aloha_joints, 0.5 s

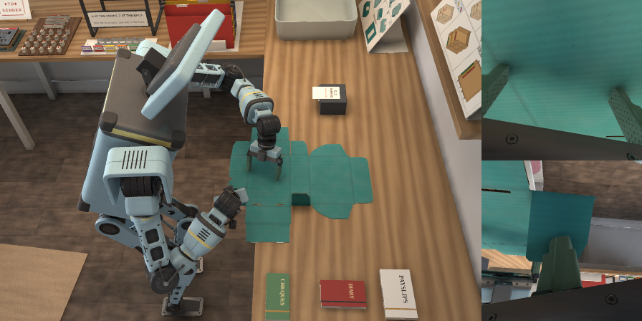R joints 24 26 -22 136 58 -86 123, 314 -72 827, 6 71 -70, -97 -14 -22, 0. L joints 82 31 -76 103 75 -79 130, 423 66 777, -14 -28 -95, 89 -45 0, 110. Torso joints 414. Base. Camera 414 -1178 2265, -4 66 -75, 100 -2 -7
[1.424, 0.546, -1.333, 1.800, 1.303, -1.380, 2.266, 1.00, 0.418, 0.450, -0.387, 2.365, 1.011, -1.497, 2.155, 0.00, 0.414, 0.000, 0.000, 0.000]

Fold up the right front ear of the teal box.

[1.415, 0.547, -1.336, 1.801, 1.290, -1.366, 2.266, 1.00, 0.418, 0.349, -0.525, 2.226, 0.859, -1.405, 2.104, 0.00, 0.413, 0.000, 0.000, 0.000]
